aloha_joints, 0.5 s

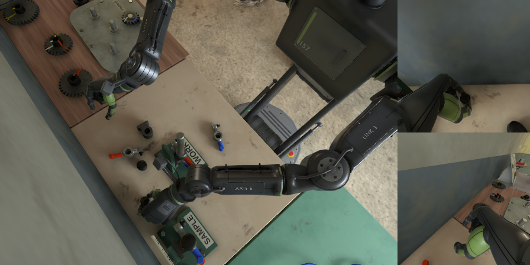R joints 95 38 -104 79 49 -73 133, 679 -289 117, 47 17 -87, 33 -94 0, 27, tips 15 18 124, 15 76 126, 6 43 74, -10 40 66, -21 39 59. L joints 77 6 -90 45 51 -40 86, 726 -3 26, 18 -46 -87, -94 -34 -1, 11, tips 15 -28 124, 15 -65 125, 7 -43 73, -10 -40 65, -21 -39 59. Torso joints 405. Camera 688 134 796, -27 -26 -93, -78 62 6
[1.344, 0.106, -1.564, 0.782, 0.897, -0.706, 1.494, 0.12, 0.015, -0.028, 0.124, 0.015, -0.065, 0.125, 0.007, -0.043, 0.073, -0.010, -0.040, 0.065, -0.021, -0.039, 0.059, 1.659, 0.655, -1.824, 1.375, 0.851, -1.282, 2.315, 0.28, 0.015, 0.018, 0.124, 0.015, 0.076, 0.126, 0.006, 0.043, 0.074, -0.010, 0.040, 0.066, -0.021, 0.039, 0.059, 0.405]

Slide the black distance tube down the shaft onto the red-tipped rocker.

[1.446, 0.155, -1.572, 0.946, 0.882, -0.867, 1.630, 0.00, 0.016, -0.041, 0.120, 0.017, -0.052, 0.121, 0.007, -0.043, 0.067, -0.010, -0.040, 0.060, -0.020, -0.039, 0.054, 1.660, 0.656, -1.823, 1.377, 0.851, -1.283, 2.315, 0.28, 0.015, 0.017, 0.125, 0.014, 0.075, 0.125, 0.006, 0.044, 0.074, -0.010, 0.040, 0.066, -0.021, 0.039, 0.059, 0.405]
